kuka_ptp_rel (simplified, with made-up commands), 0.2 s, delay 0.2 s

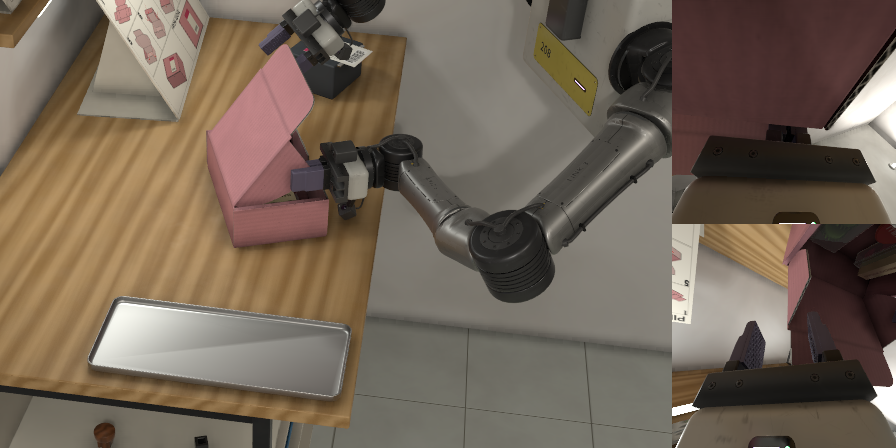R joints 108 47 -114 129 37 -69 66, 536 -175 200, 81 5 -59, -34 86 -39, 54. L joints 65 27 -95 112 -26 -87 97, 569 51 115, 100 -2 -1, 2 100 -3, 2. Torso joints 274. Base. Camera 1013 1424 1123, -28 -75 -60, -95 31 5

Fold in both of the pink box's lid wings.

R: PTP_REL {A1 5.82, A2 -2.06, A3 -1.85, A4 -3.79, A5 12.81, A6 0.73, A7 -22.39}
L: GRIP(0.0)
